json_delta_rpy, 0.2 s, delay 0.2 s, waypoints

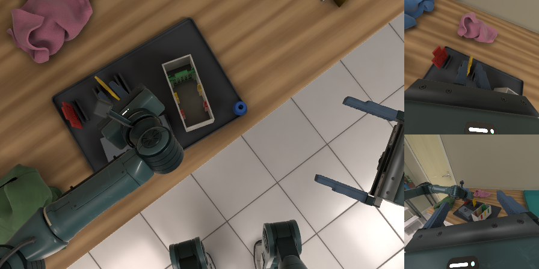R 418 -151 326, 54 84 -7, 84 -54 2, 110. L 593 195 121, 64 41 -65, 54 -84 0, 18. Base. Camera 431 53 968, 6 -2 -100, -20 -98 1

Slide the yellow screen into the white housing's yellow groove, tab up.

{"right": {"position": {"x": 0.1, "y": 0.0, "z": -0.1}}, "left": {"position": {"x": 11.7, "y": 7.3, "z": -16.3}, "rotation": {"roll": 0.1, "pitch": 0.0, "yaw": -0.4}}, "base": {"forward": 0.2, "left": -0.3, "turn_left": 0.0}}
